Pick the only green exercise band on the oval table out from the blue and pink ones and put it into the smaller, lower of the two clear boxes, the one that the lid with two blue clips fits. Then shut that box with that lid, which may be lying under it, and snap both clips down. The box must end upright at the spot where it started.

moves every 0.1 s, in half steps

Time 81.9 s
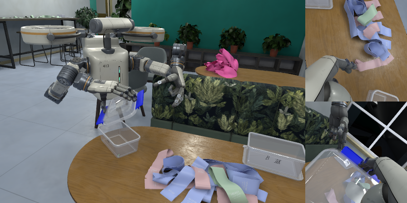C523 R469585443549587503587451500096t514478618i522614620m504614622r488613618l472604602e390591481 L518581462432561460427443537096t515513623i524394624m506394626r490460566l479461560e535579546

R402488498500510504500 L524524461487536446500
R404484499498510504500 L525528459488534449500
R401482501498510504500 L529532454487532446500
R403482502500510504500 L534534449487530446500
R403482502499510506500 L540540446486530443500
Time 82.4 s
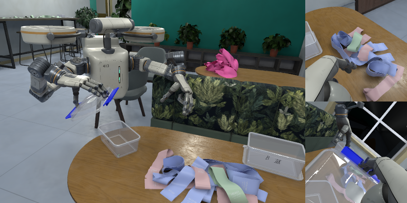C523 R442581442545589497589454492096t514478618i522614620m504614622r488612618l472604602e371591486 L527590451458586470425487565096t515513623i524394624m506394626r490460566l479461560e532578542

R403482502499510506500 L542546440486528443500
R402482504500512504500 L547550435487526441500
R425486501498508504500e453484527 L547552434486524443500
R462492501499504502500e477488512 L550556433485526441500
L539544447488520453500
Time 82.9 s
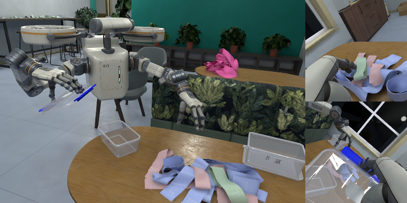C523 R421577442542590492589457485096t514478618i522614620m504614622r488612618l472604602e359587492 L542603433501594465450531581096t515513623i524394624m506394626r490460566l479461560e526582537

L518520475494508480500
Rt498514504i499489504m500491502r500493502
hold
hold
Lt505497501i500498499
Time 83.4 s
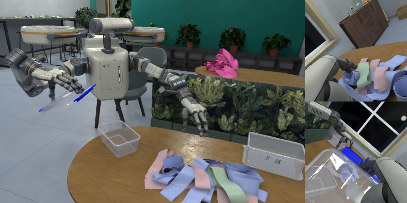C523 R421577442542591493589458485096t515478618i521614620m504614622r488612619l472604602e359587492 L544606430508592462456537582096t515513623i524394624m506394626r490460566l479461560e524583535

Lt533476502i501488494m500492498r500500505l500500501
Lt557446489i502478488m500481495r498491535l499500514
Lt554419469i502471481m499467487r493449554l492480539
Lt518410453i502475480m498463480r492404531l483438538
Lt488433461m498478487r494404497l481422515
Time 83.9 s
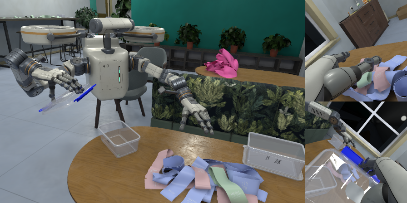C523 R421577442542591493589458485096t515478618i521614620m504614622r488612619l472604602e359587492 L544606430508592462456537582047t579421588i526362604m505355610r483392620l468425605e524583535

Lt478463479i501492491m499489491l484439490
Lt487488494m500494494l496475486
Lt491495498r500495495l501492493
R500504500t498513504i500490504r501493503 L500504500t495497499i500496495m500497497l502494494
R500514500e500514500 L500516500e502516501
